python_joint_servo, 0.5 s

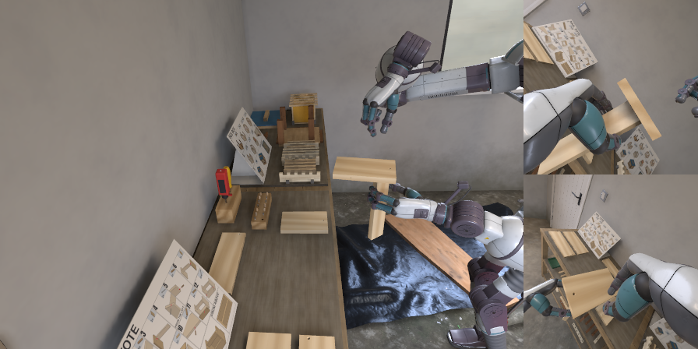R joints 85 23 -53 117 57 -101 47, 597 66 1268, 0 0 -100, 88 48 0, 7, tips 22 38 153, 24 78 155, 8 54 93. L joints 0 13 -2 129 32 -24 74, 584 129 1085, 56 -83 4, -83 -56 -2, 48, tips 21 -23 153, 30 -92 154, 6 -92 154. Torso joints 545. Base. Camera 812 1094 1704, 14 -86 -49, -99 -11 -9
right.servo_j([1.491, 0.409, -0.927, 2.049, 0.993, -1.760, 0.829])
right.gripper.move(0.007)
right.move_thumb(0.022, 0.038, 0.153)
right.move_index(0.024, 0.078, 0.155)
right.move_middle(0.008, 0.054, 0.093)
left.servo_j([-0.003, 0.229, -0.041, 2.259, 0.566, -0.420, 1.287])
left.gripper.move(0.048)
left.move_thumb(0.021, -0.023, 0.153)
left.move_index(0.030, -0.092, 0.154)
left.move_middle(0.006, -0.092, 0.154)
torso.move(0.545)
base.move(0.000, 0.000, 0.000)

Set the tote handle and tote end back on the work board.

right.gripper.move(0.008)
right.move_thumb(0.022, 0.038, 0.154)
left.servo_j([-0.003, 0.229, -0.043, 2.258, 0.566, -0.415, 1.286])
left.gripper.move(0.033)
left.move_thumb(0.025, -0.065, 0.140)
left.move_index(0.030, -0.064, 0.147)
left.move_middle(0.007, -0.077, 0.149)
base.move(0.079, 0.033, -0.001)
